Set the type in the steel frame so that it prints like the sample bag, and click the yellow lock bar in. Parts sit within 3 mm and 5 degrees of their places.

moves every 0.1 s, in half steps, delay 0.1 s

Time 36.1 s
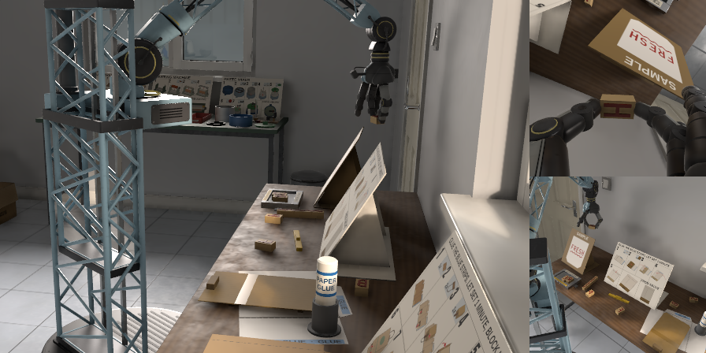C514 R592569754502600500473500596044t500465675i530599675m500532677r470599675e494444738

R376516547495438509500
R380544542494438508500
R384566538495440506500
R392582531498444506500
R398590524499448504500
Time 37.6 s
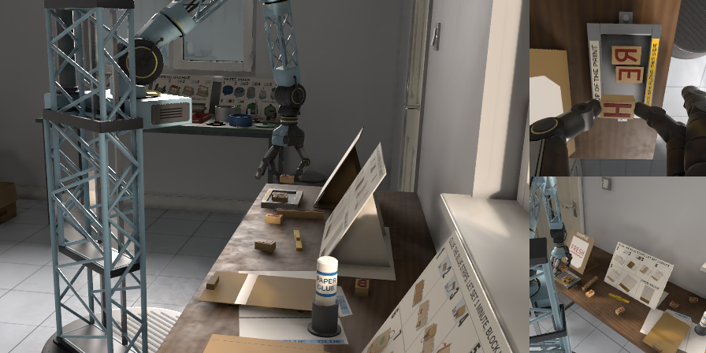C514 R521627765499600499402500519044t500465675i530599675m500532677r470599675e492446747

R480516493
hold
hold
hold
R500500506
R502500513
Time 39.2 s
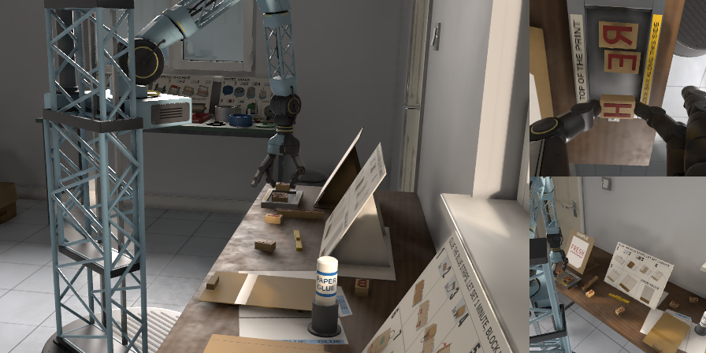C514 R519635772499600500401499516044t500465675i530599675m500532677r470599675e495454755

R500516500
R500510500
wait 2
Rt500511498m500484496r500501499
R497500500500502500500t500504499m500494499r500500499
Rt500499500m500501500r500500501
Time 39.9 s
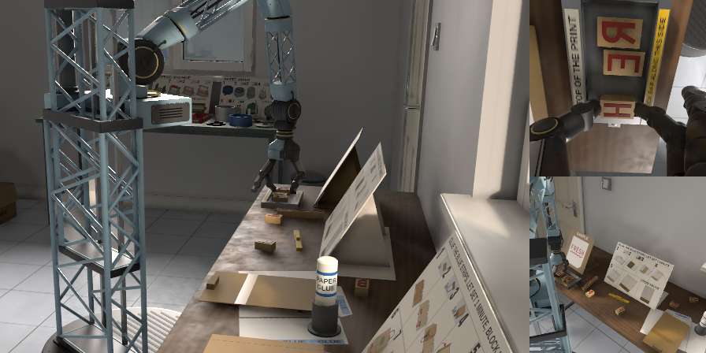C514 R519639772500600500401500516044t500465675i530599675m500532677r470599675e497457756

hold
Rm500502500r500499501
Rt500500499r500501499
R500500500t500499500m500504501
Rt500499500m500505501r500504497
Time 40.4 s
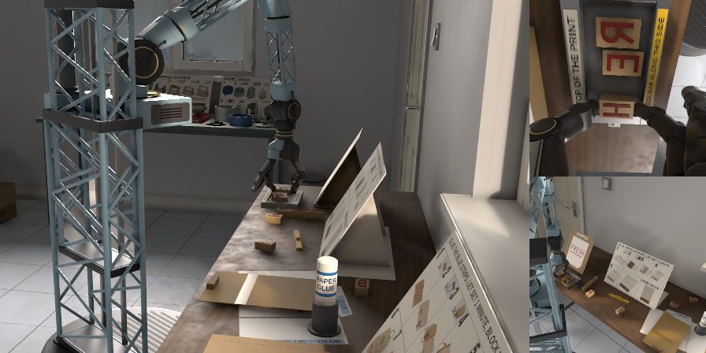C514 R519639772500600500401500517048t500462676i530599675m500532677r470597677e497457756

Rt500499500m500506501
Rr500504498
Rm500506501
Rm500507501r500505497
R497498500r500504498
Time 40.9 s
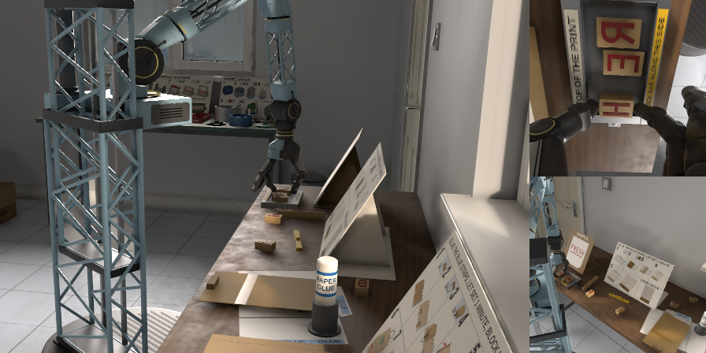C514 R519639772499600500401500517050t500460676i530599675m500533677r470597677e497457756

R497490500m500508501r500503498
R497478500m500508501r500503498e485482503
R500462500500508500500t500496500i500510494m500511500r500515491e474468499
R498448499498518499500i500514491m500504500r500514491e465458494
R499432492496534502500i500515490m500500499r500520486e455446491
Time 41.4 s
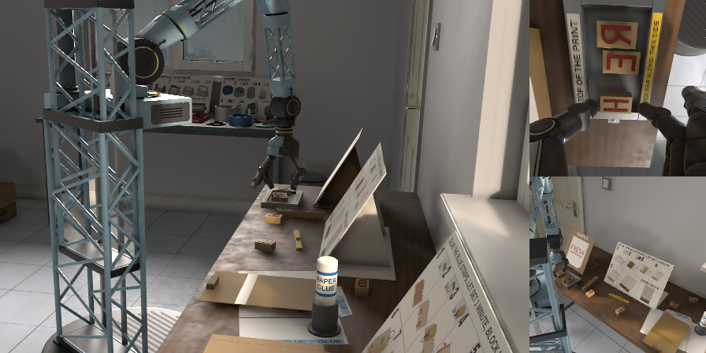C514 R518635772499600500402499519059t500460676i530601674m500542678r470599676e494454756

R503420481492548503500i500514490m500497500r500513490e447440491
R509410468489558507500i500512491r500510492e442436488
R512404452488560508500i500509493r500506495e442440485
R515400436485562511500r500507495e449444477
R515402426485562514500i500502498e458450469
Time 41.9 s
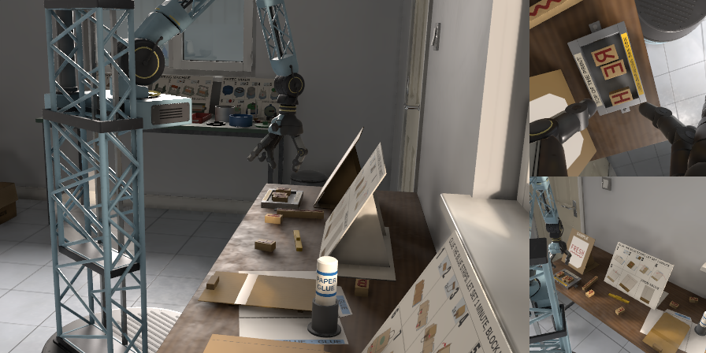C514 R519615766495600494417499556062t500457676i530623659m500542678r470612667e481439752

R518406418486562517500r500513489
R518410408487560518500r500510492
R518414399489560519500i500503497r500505496
R516418395492562519500i500503497r500502498
R515422390493562520500
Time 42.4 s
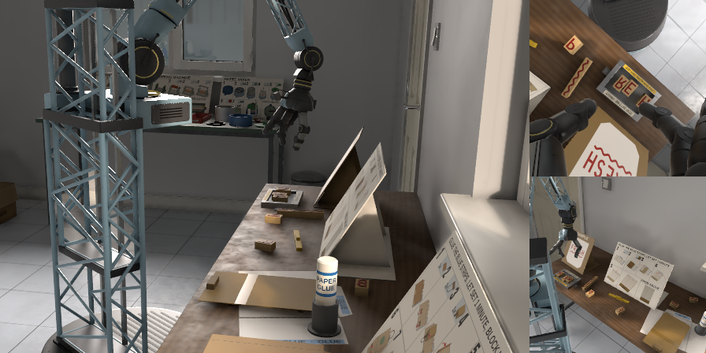C514 R523591745478597491457499590062t500457676i530622659m500541678r470624658e473428742

R514428385496562520500
R515434381499562520500
R513440377502562520500
R511446373502562520500i500504496e522508443
R511450370504562520500e527512441
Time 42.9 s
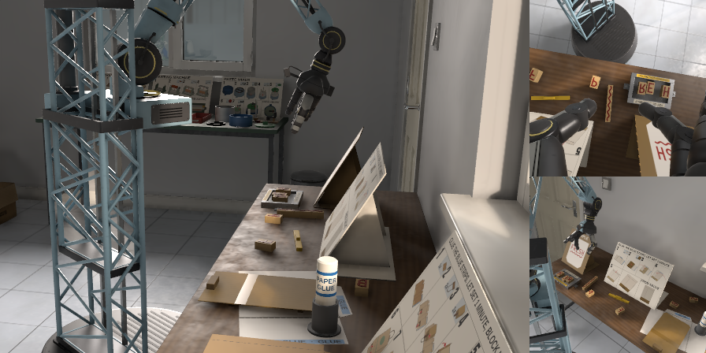C514 R526573718462592506510498599062t500457676i530622659m500541678r470625657e474425726

R511456370506562518500
R509462366508562515500
R508468365510562513500
R508472365508562512500
R509478366509562511500
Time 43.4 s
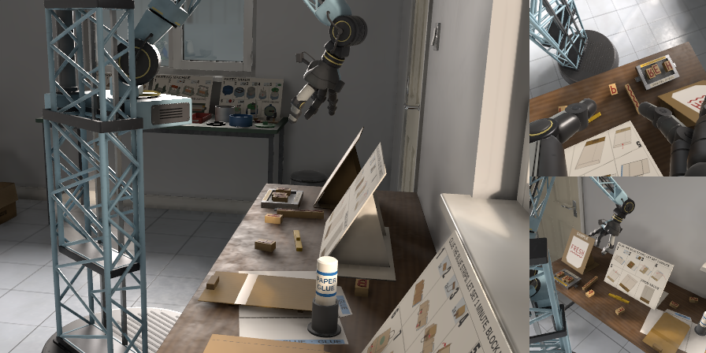C514 R528562687461586533560497580062t500457676i530622659m500541678r470625657e480428709

R509484366511564509500
R511492364512564508500
R511496364512564505500e525540409
R512502366512562502500e523542409
R514508367510562501500
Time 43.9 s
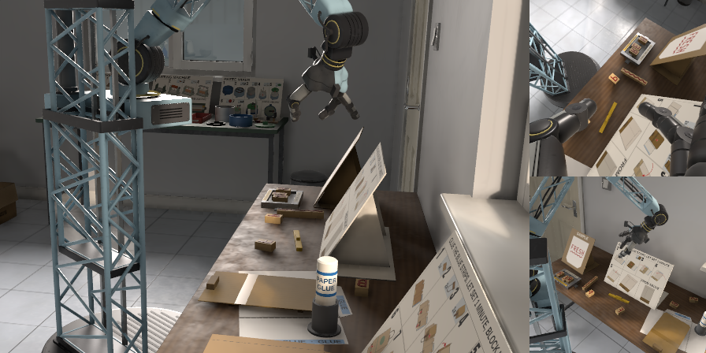C514 R531558654480579558593498536062t500457676i530622659m500541678r470625657e486436687

R515516368510564501500
R519524369510564498500
R521530371508564497500
R523538372507564495500e500548416
R527546376507564495500e501550425
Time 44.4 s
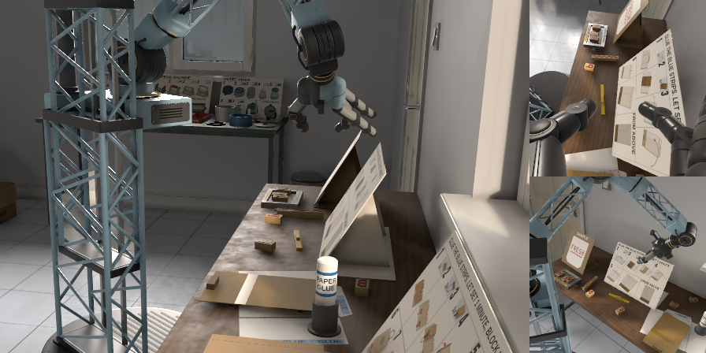C514 R537562621514574566598497483062t500457676i530622659m500541678r470625657e489447664

R532554380504564495500e502550430
R535560385502562494500e499550436
R537566389501558496500e501552443
R541574396501556496500e504554449
R546580400498554496500e509556455
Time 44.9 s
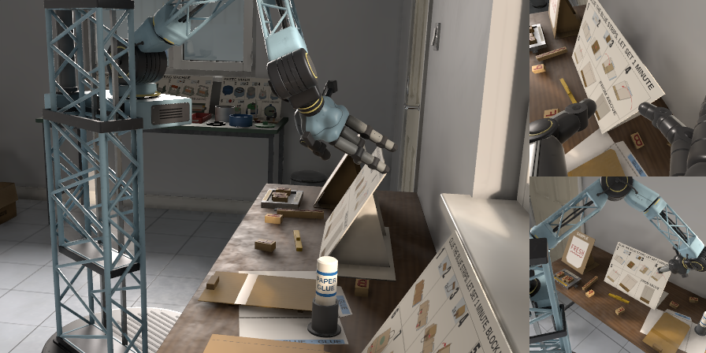C514 R545575591548570553576497436062t500456676i530622659m500541678r470625657e490460647

R548586407498550496500e513560461
R550590414497548497500e516564466
R552596418497544497500e519572469
R552600424497540497500
R554604428496536499500
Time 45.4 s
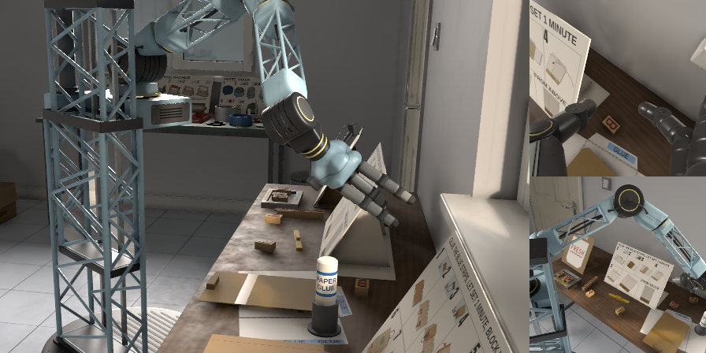C514 R558596567566569530544497410062t500456676i530622659m500541678r470625657e493477636

R556606432496532499500
R555608439496528499500
R551606443497524500500e514602478
R543594450497516500500e510600482
R535576462496510499500
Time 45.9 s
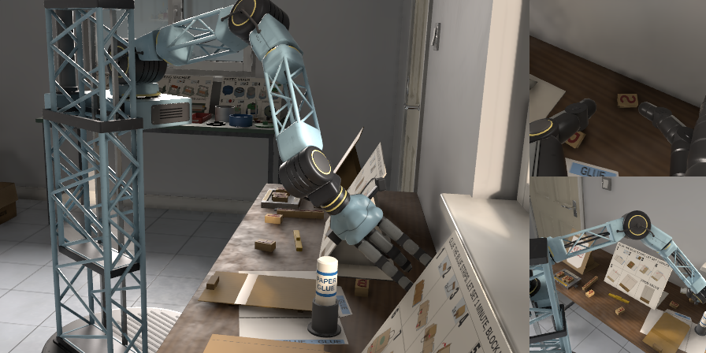C514 R571622550571569513521496402062t500456676i530622659m500541678r470625657e496502627

R523554473496506499500
R513534485
R506516492
hold
hold
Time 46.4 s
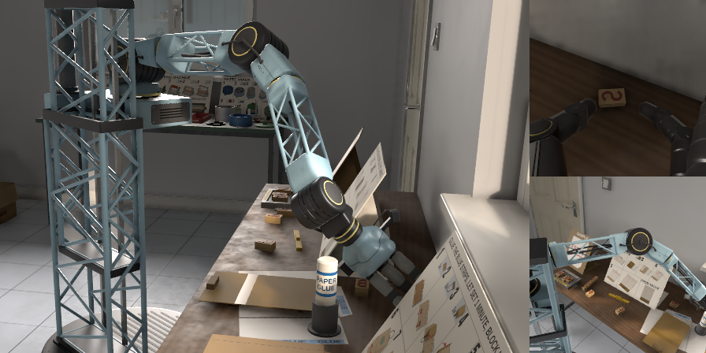C514 R576635543571569509517495402062t500456676i530622659m500541678r470625657e496517624

hold
hold
hold
R499500502
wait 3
R499502502
R502506504
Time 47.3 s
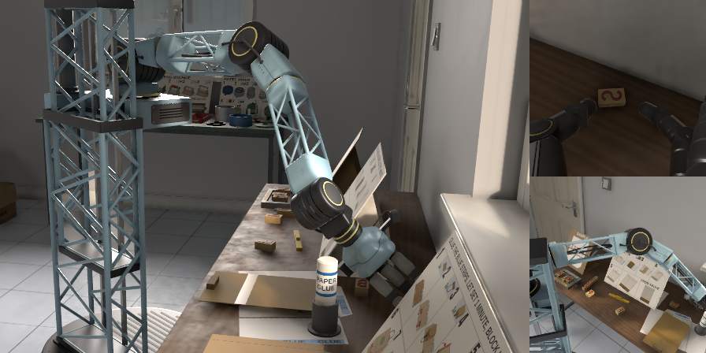C514 R576635543572569508517495402062t500456676i530622659m500541678r470625657e496516624

R506512505
R512516508
R515520510
R518520513t500501500i500503497m500498500
R519522511t500502500i500502498m500496500r500499501
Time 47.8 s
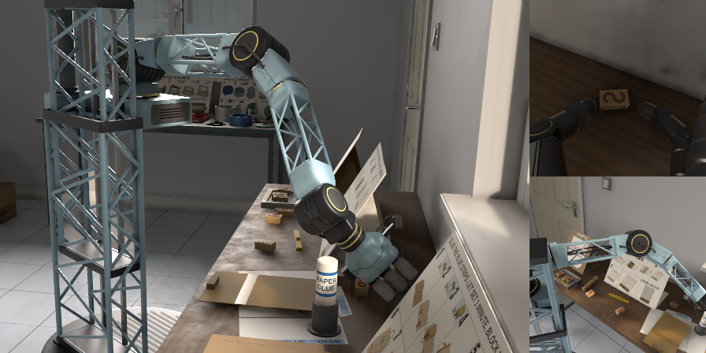C514 R579638545572569509517495402062t500456676i530622659m500541678r470625657e496519624

R521522510t500507499i500499500m500489498r500495504
R518518507t500501500i500503497m500498500r500500499
R515510505m500503500r500501499
R506506502i500505496m500505501
Ri500505496
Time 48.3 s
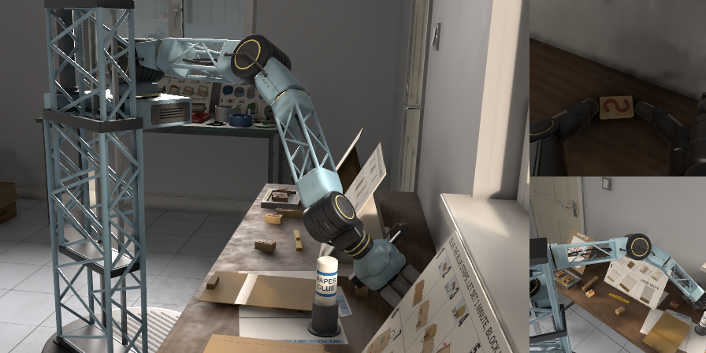C514 R583643547572569509517495402056t500459675i530620661m500538678r470624657e497524625

Ri500505496
R500498500t500501500m500498500
Rt500505500m500495500
Rt500508500m500492500
Rt500510500m500495500
Rt500504500m500495500
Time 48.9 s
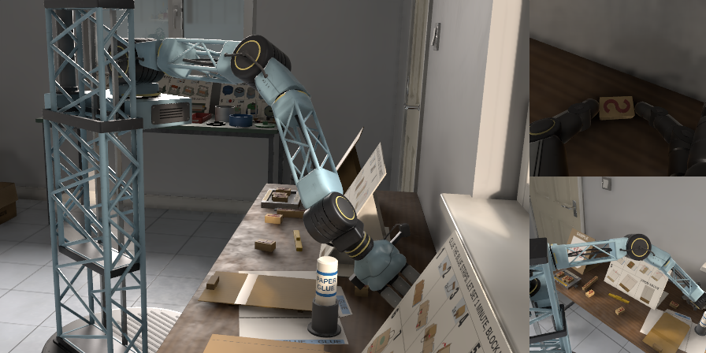C514 R583643547572569509517495402050t500462676i530623659m500535678r470624657e497524625

Rt500503499i500501499m500491498r500499501
Rt500508498i500497502m500482495r500493506
Rt500513496i500493506m500476492
Rt500514496i500492507m500478493r500492506
Rt500516496i500494505m500478494r500492506
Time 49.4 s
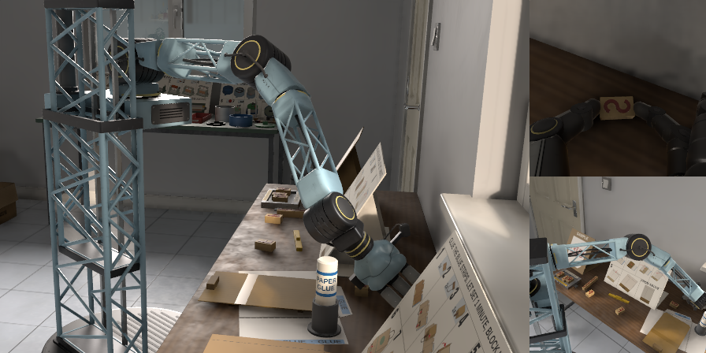C514 R583643547572569509517495402045t500464676i530617664m500532678r470619661e497524625

Ri500494504r500492506
Rr500492505
Rt500515496r500492505
Ri500501499m500477493r500492505
R497496500r500492505
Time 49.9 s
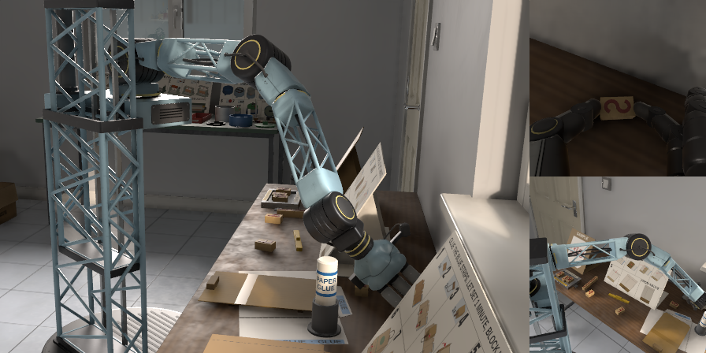C514 R583643547572569508517494402045t500465676i530605672m500532678r470610668e497524625

R488488498
R478478495502502501500r500492505
R468466491502504501500r500493503
R459454496500510503500e505436512
R447450510499518507500e514408533
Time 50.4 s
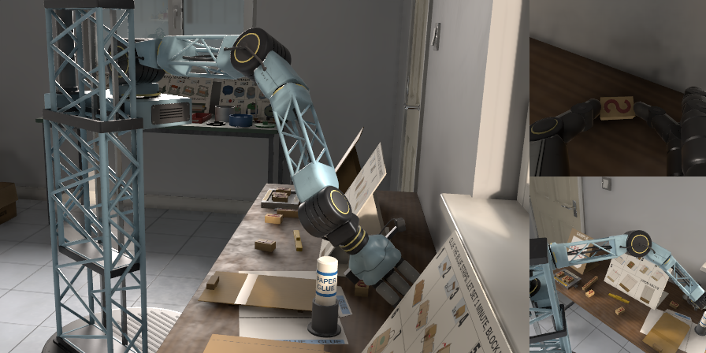C514 R580639546571570507515494401045t500464676i530602674m500532678r470600674e497518625

R440442527500524513500r500497501e521388552
R431436544500524516500e519378564
R426432553501524517500e514376573
R421428564502524520500e511374583
R422426576503526521500e506376592
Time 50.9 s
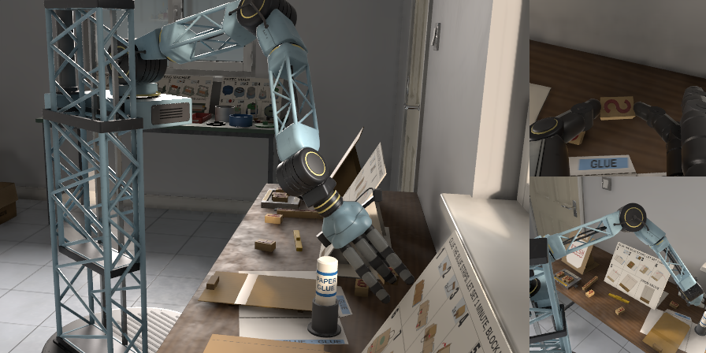C514 R563625552565576494497494400045t500464676i530602674m500532678r470595676e501491637

R422424586503528521500e499376599
R425426594504528520500e491382603
R427428601506530518500e483388606
R432432608507532516500e476394608
R436436611505532515500
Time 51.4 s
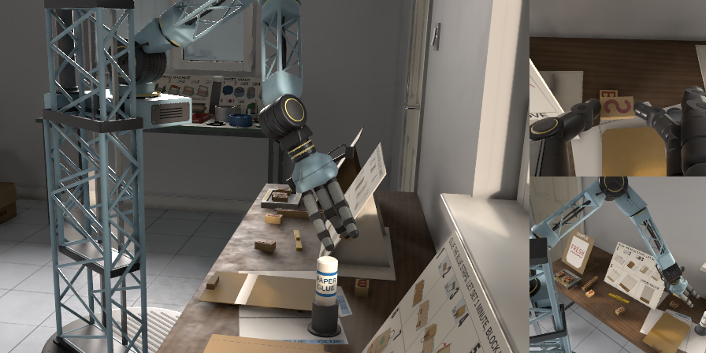C514 R544607573550584482473495404045t500465676i530602674m500532678r470595676e499461661

R441440615505534512500
R446446619507536511500
R449450625505536510500
R455454630503536508500
R459460628505536507500
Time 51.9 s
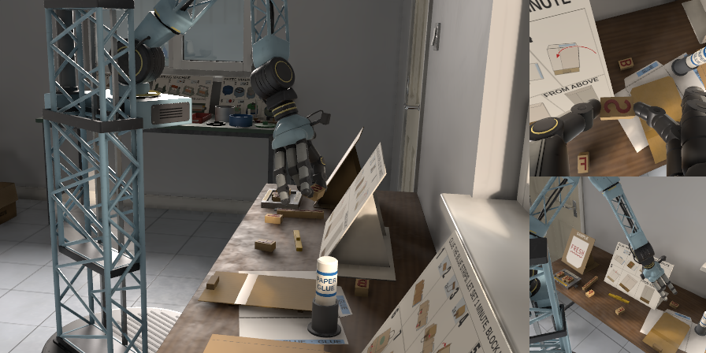C514 R529592602536589472446495416045t500465676i530602674m500532678r470595676e488437688

R471472604505530504500
R480482575503522503500
R486490562500518503500
R485492561500518503500
R485492564502518501500e437466470
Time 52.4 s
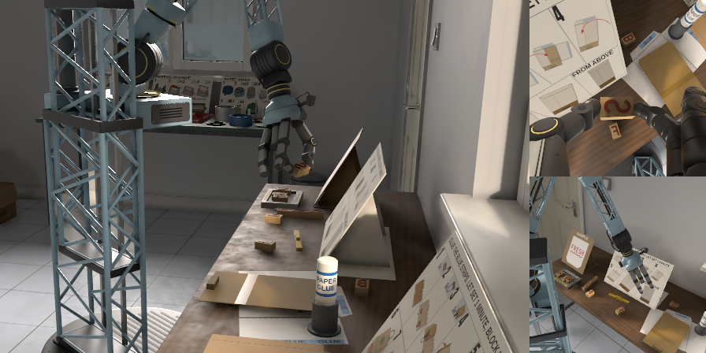C514 R521585626526591467428495431045t500465676i530602674m500532678r470595676e474424702

R488490563502518501500e434466460
R488490566500518500500e449474483
R487494573500518500500e471482509
R488494587500522500500e478486529
R487494607500530500500e481488544
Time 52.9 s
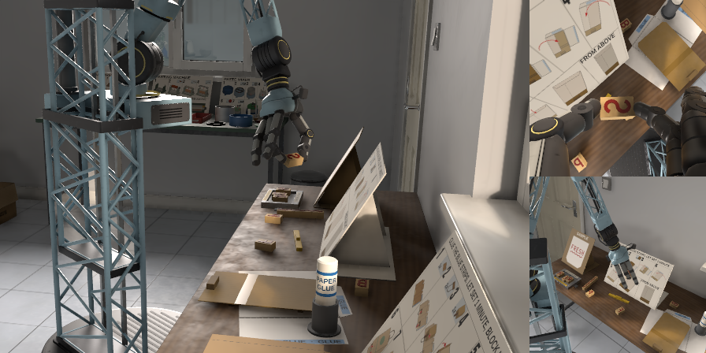C514 R518582642520591463418495443045t500465676i530602674m500532678r470595676e462417700

R486498633498536499500e486492556
R492502645496536499500
R494508645496536499500
R499514643496536499500
R500520645493536499500
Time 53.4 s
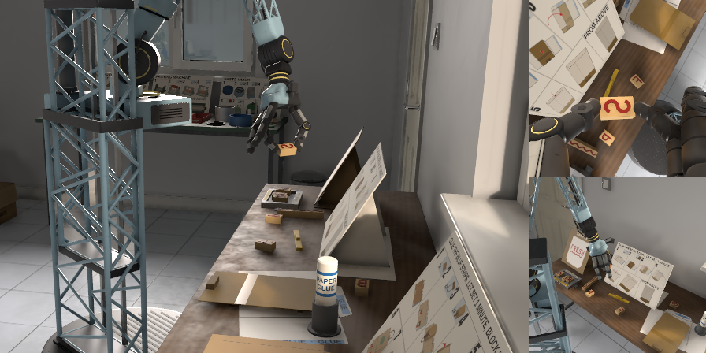C514 R515582673510589456405495470045t500465676i530602674m500532678r470595676e459415714

R504524643492534501500
R509532644492532501500
R511538641492530501500
R514546638489530501500
R516550635487528502500
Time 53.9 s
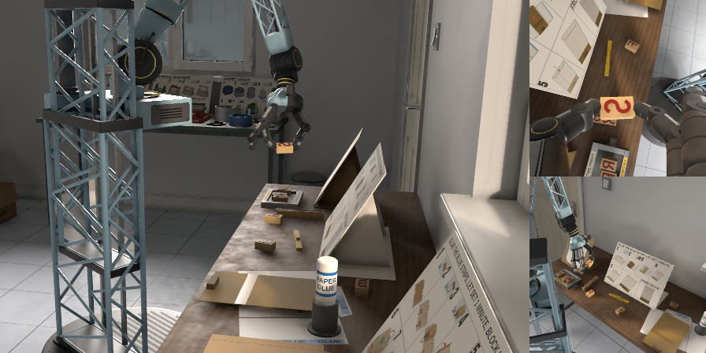C514 R516588708497585448400495499045t500465676i530602674m500532678r470595676e470424733

R518558633487524502500e572580579
R517564628487522502500
R517570622487520502500
R516578616487518502500
R513582608487514502500
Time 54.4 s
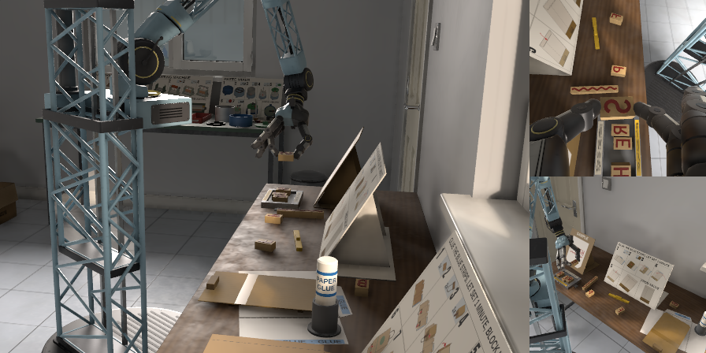C514 R520602741483578440402495521045t500465676i530602674m500532678r470595676e487445754

R508590599489510504500
R503592586489506504500
R491588563490504502500e540604542
R482574540493500502500e542582509
R478550513e533548489
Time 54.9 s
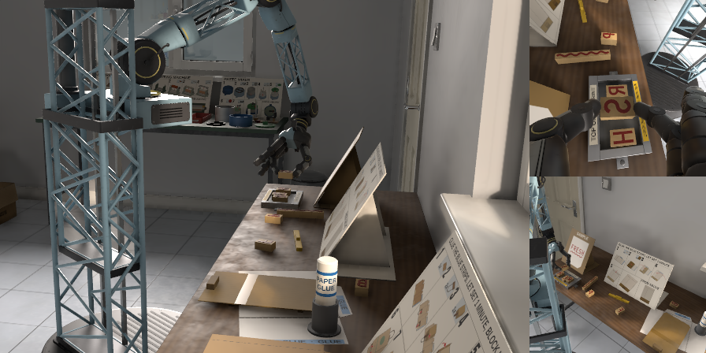C514 R521624764475570433405495530045t500465676i530602674m500532678r470595676e498473772

R482528500e519522487
R488510498501500498500e508504491
hold
hold
hold
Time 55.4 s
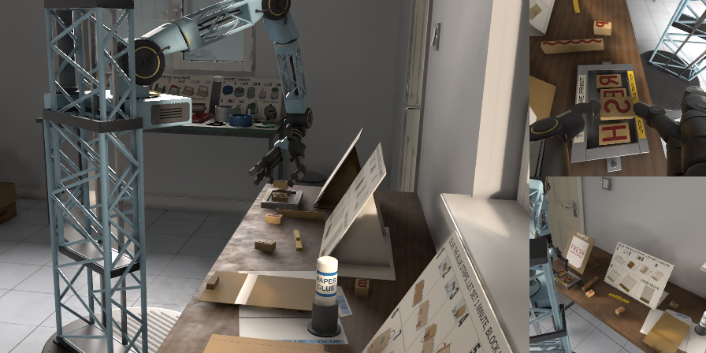C514 R517631766475569432405495530045t500465676i530602674m500532678r470595676e503480771

hold
hold
hold
R501500498
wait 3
R500502500499496502500
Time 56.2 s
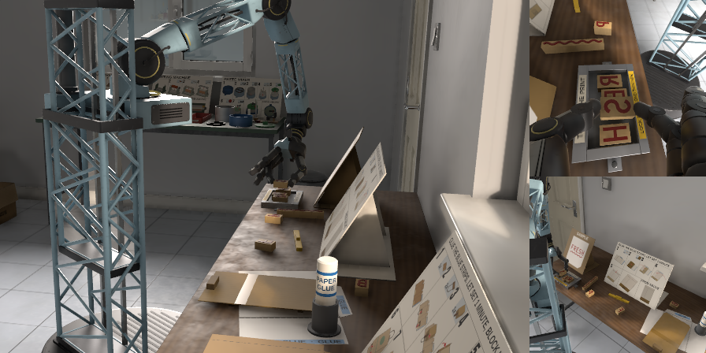C514 R517631766475570432405495530045t500465676i530602674m500532678r470595676e503479771

R500508503500494503500
R500514503502492501500m500478494
R502518501500492500500
R500524500
R500528503
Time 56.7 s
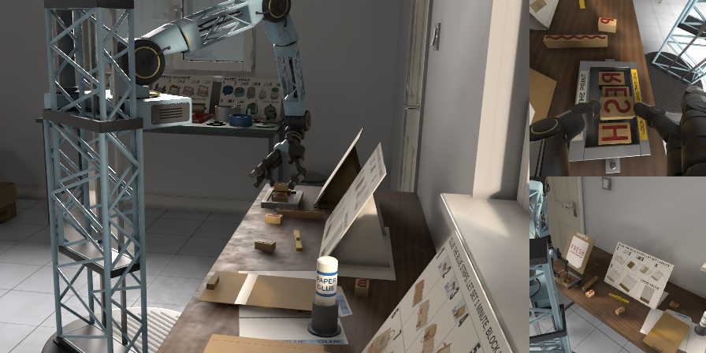C514 R517634766478569431403494524045t500465676i530602674m500532678r470595676e503481772

R499528502
R500522500
R500514500
R500508500
R500504500
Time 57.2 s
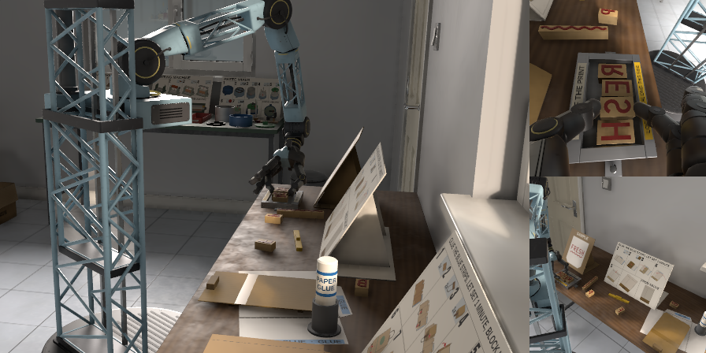C514 R518639766478569431403494524045t500465676i530602674m500532678r470595676e504487774

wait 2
Rt500508498i500503498m500489497
Rt500499500i500501500m500499500
Rm500501500
hold
Rt500501500i500501500m500502500
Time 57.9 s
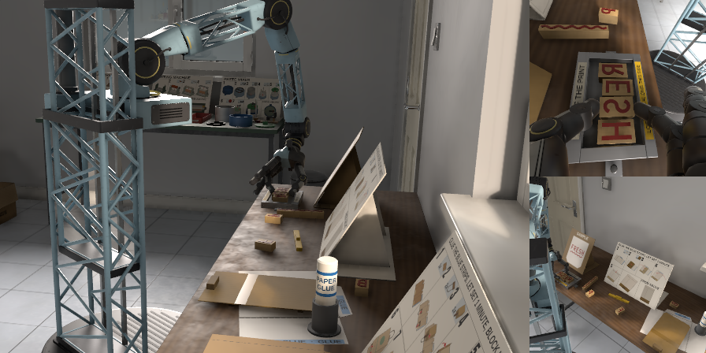C514 R518639766478569431403494524047t500462676i530602674m500532678r470595676e504487774

Rt500499500r500502499
Rt500498500i500503498m500505501r500505498
Rt500498500i500503498m500506501
Rm500507501
Rm500508501
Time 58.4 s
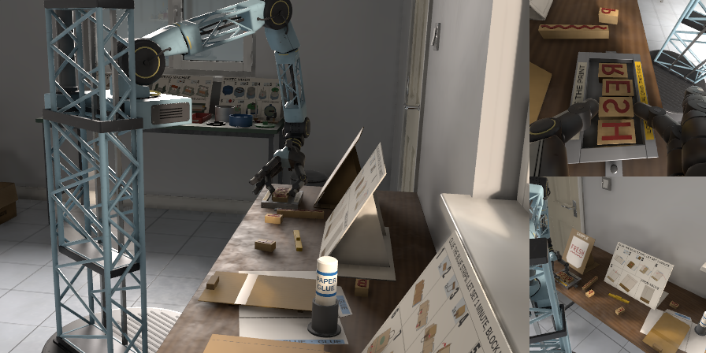C514 R518640766479569431403494524049t500460676i530603674m500533677r470599674e504487774

Rt500499499m500509501r500501499
Rm500509501
R497494500m500510501
R497486500m500510501
R497466497503500500500t500496500i500508494m500512501r500507496
R498444496i500511492m500504500r500515491
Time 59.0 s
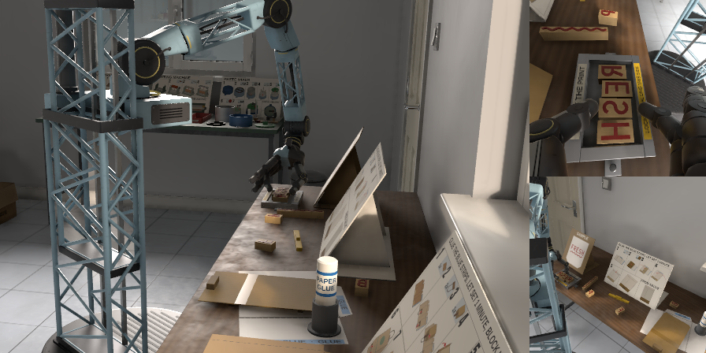C514 R517638766479569431403494524060t500459675i530603673m500542678r470600673e504486773

R497428479510500498500t500497501i500517488m500499500r500518489
R488426453517498496500i500516488m500497500r500515490
R482432419522496495500i500510492m500497500r500509493
R477444394522494495500i500505496r500505495
R476460377520494496500i500505496r500503497
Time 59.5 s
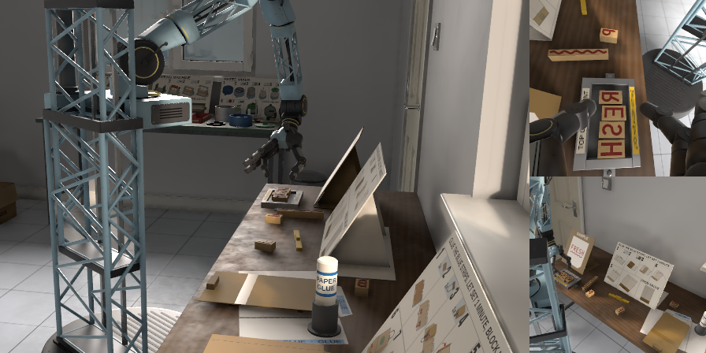C514 R515621755482578440402494521064t500456676i530617664m500543678r470622660e499464762

R477474367515494497500
R478486366508494499500i500505495
R480496367i500504496
R481504368i500504496r500501500
R484510365494500500500i500503497
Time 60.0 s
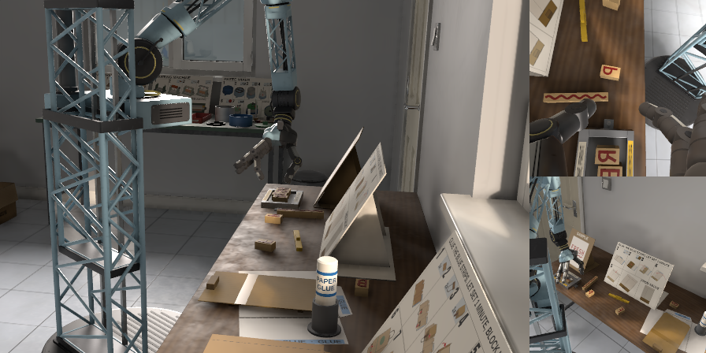C514 R509617722486584447401494516063t500456676i530620661m500542678r470624657e495448742

R485514366492500501500
R485518369489500501500
R485520369487502502500i500503497
R487524368485504503500i500503497
R490528370482508503500i500506494
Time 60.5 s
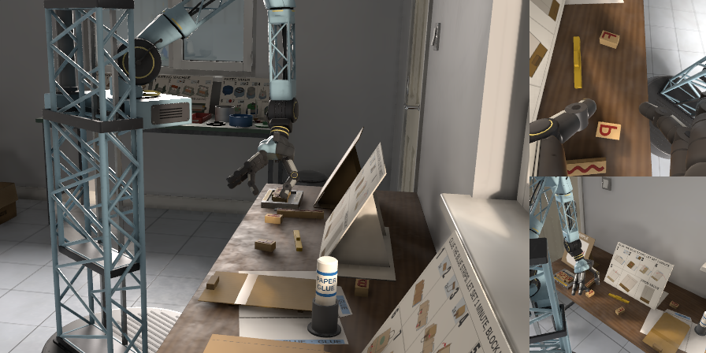C514 R505621689484579441402493517063t500456676i530618663m500542678r470625657e500451735

R490532370479510503500
R493534370479512503500
R493534373480514504500
R496534381483518504500
R498530398486520504500
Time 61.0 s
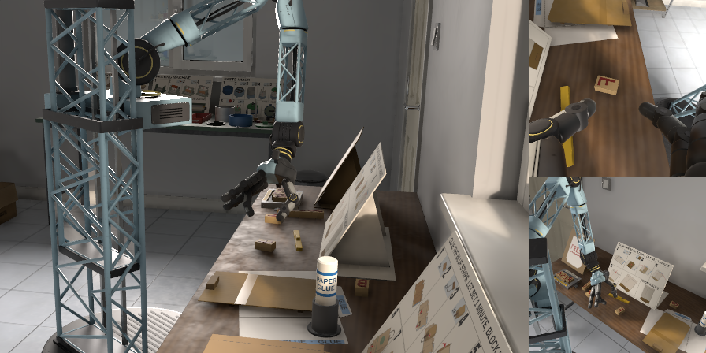C514 R502629656475569432404493529063t500456676i530619662m500542678r470625657e512466728

R502524420490520502500
R504516449494514500500
R506508471497510500500
R506502490498504499500
R503500497
